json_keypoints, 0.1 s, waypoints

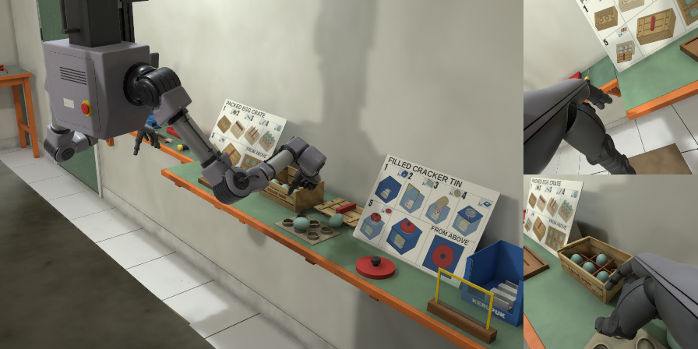R 517 -362 123, -9 51 -86, 99 15 -1, 28, tips 15 17 124, 23 77 126, 5 44 74, -11 41 66, -27 38 60. L 487 386 113, 0 0 -100, -100 0 0, 96, tips 15 12 123, 26 -105 124, 5 -106 125, -16 -106 122, -40 -102 103. Base. Camera -1094 -1506 956, 73 58 -37, 63 -78 0
{"right": {"points": [527.2, -422.9, 225.3, 492.9, -365.4, 122.9, 540.5, -358.1, 122.3], "thumb": [15.0, 16.9, 124.4], "index": [23.1, 76.5, 125.7], "middle": [5.0, 43.6, 74.1], "ring": [-11.3, 40.5, 65.8], "little": [-27.1, 37.8, 59.6]}, "left": {"points": [487.1, 386.0, 232.6, 429.1, 385.9, 112.6, 545.1, 385.9, 112.6], "thumb": [15.0, 12.0, 123.1], "index": [25.9, -105.4, 124.4], "middle": [5.0, -106.2, 125.3], "ring": [-16.1, -106.3, 121.7], "little": [-39.7, -102.0, 103.2]}, "base": [0.0, 0.0, 0.000]}

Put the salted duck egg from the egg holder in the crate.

{"right": {"points": [500.8, -525.4, 185.2, 459.2, -451.2, 96.9, 509.1, -447.3, 91.0], "thumb": [15.0, 15.0, 124.4], "index": [22.8, 78.0, 125.7], "middle": [5.0, 43.6, 74.2], "ring": [-11.4, 40.5, 65.9], "little": [-27.4, 37.7, 59.6]}, "left": {"points": [486.9, 385.8, 232.3, 428.9, 385.8, 112.3, 544.9, 385.8, 112.3]}, "base": [-0.2, -0.1, 0.000]}
